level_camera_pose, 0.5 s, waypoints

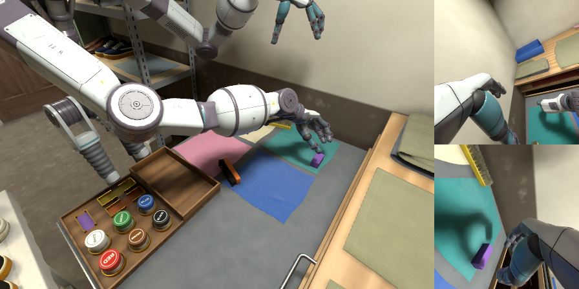R 381 508 606, 54 71 -46, 64 0 77, 54, tips 22 21 153, 30 96 155, 6 95 154. L 273 187 812, 17 98 -5, -94 18 29, 119, tips 21 14 152, 30 -130 154, 6 -130 154. Base. Camera 606, -1 64 77, 100 2 0
R595627402554571454564500577054t500500500i500500500m500500500 L568547453517598495406518529119t500500500i500500500m500500500 B500500500

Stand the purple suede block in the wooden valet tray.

R595627402554571454564500577084t500465499i492534499m502460441
